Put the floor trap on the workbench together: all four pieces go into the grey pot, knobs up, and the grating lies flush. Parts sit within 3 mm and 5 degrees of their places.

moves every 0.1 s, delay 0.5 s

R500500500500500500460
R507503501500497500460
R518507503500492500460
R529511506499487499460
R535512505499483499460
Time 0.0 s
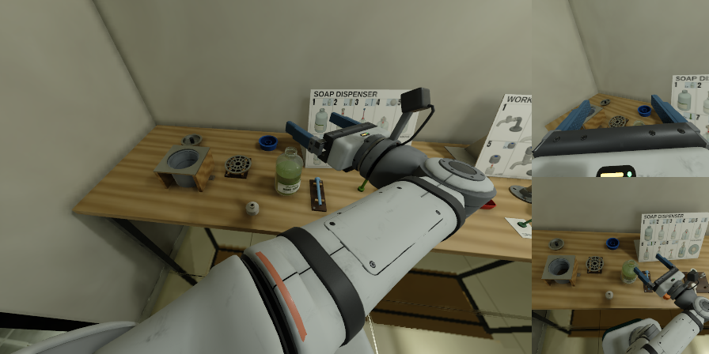C546 R524546336449507586586510550110e473538240

R532510506497481497460
R524508509496482495500
R508507513494483492500
R494507519493486490500
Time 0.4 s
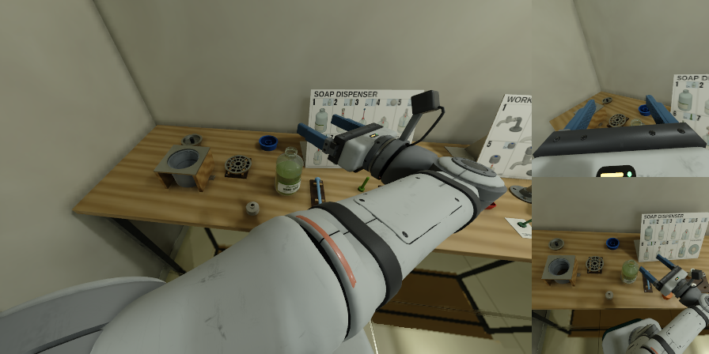C546 R530549337440508580580509559082e484527249

R481509525492489487500
R472513530491492485500
R468516534491494484500
R467519537492495484500
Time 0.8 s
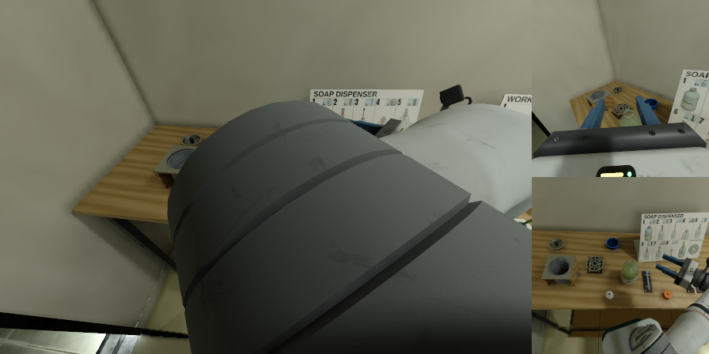C546 R540553341422517560562509578046e510516260

R467521539492497484500
R467523540492498484500
R469524540493498484500
R472526541493499484500
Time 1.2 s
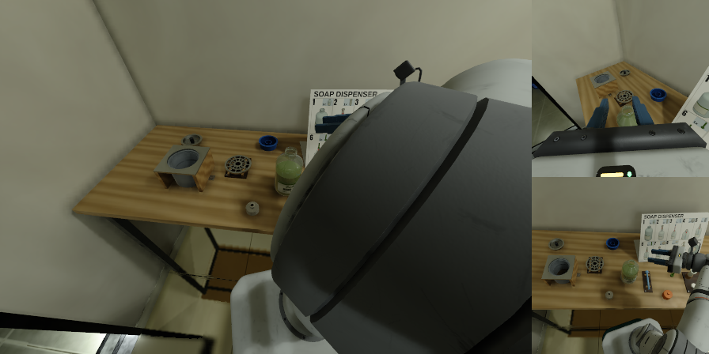C546 R530558353420541544552508585042e518515258

R474527542493499484500
R476528543493499484500
R479529543494500484500
R481529543494500485500
